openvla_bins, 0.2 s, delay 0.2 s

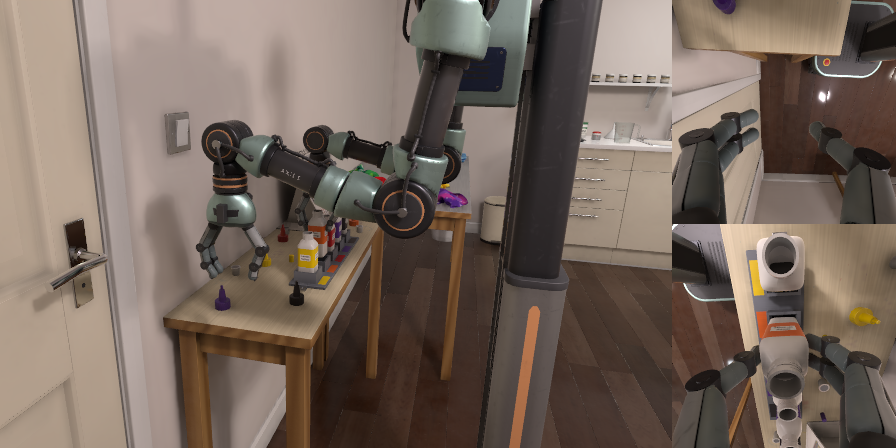R -49 5 1331, -2 96 29, -97 -9 23, 40, tips 0 -28 144, 12 28 146, -12 28 146. L -187 85 896, -2 96 28, 97 9 -24, 56, tips 0 37 145, 12 -36 147, -12 -36 147. Base. Camera 513, 2 -96 -28

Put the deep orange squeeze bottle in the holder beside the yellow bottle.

128 139 131 128 128 128 50 128 128 128 128 128 128 128 128 128 128 128 128 128 128 128 114 128 128 128 128 128 128 128 128 128 128 128 128
